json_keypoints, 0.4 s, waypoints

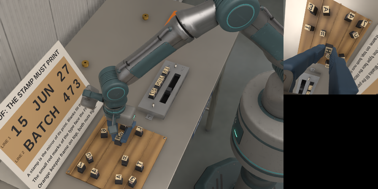R 594 205 95, 1 1 -100, 97 -24 1, 17. Base. Camera 446 913 1129, 6 -65 -76, -100 -10 0
{"arm": {"points": [593.2, 204.1, 214.8, 576.1, 209.6, 94.7, 612.2, 200.8, 94.9]}, "base": [0.0, 0.0, 0.000]}

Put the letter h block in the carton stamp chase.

{"arm": {"points": [540.0, 98.2, 214.2, 525.2, 102.9, 94.1, 556.2, 94.2, 94.3]}, "base": [0.2, 0.1, 0.000]}
